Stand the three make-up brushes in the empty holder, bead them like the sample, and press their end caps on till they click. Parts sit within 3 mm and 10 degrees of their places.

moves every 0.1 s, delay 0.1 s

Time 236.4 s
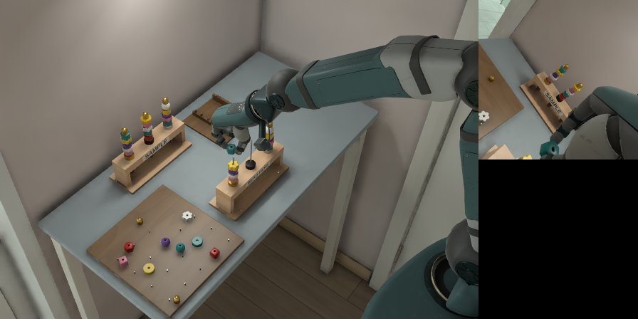C548 R498723462505599509412500547007t515532625i515564625m506544568e584625402

hold
R502509503
R503517504500501500500
R502516504
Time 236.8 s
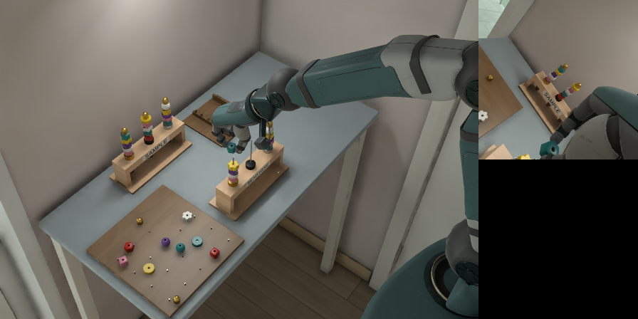C548 R498724462505599510412500547007t515532625i515564625m506544568e584625403

R501509502
R501506500
R501507500
R500508500
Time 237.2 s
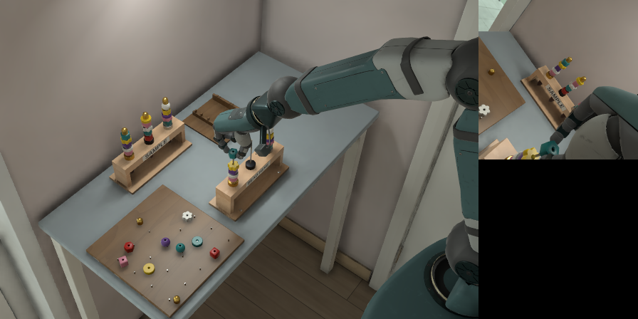C548 R499729463505599509412500548007t515532625i515564625m506544568e582626405

R500508500
R500510500
R500512500t501503499i500497499
R500509500t500501500i500499500
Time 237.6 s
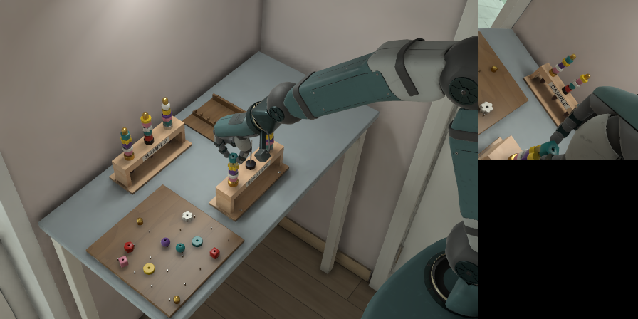C548 R499732463505599509412500548007t515532625i515564625m506544568e580627406

Rt500499500i500501500
Rt500497500i500503500
Rt500496500i500505500
Rt500496500
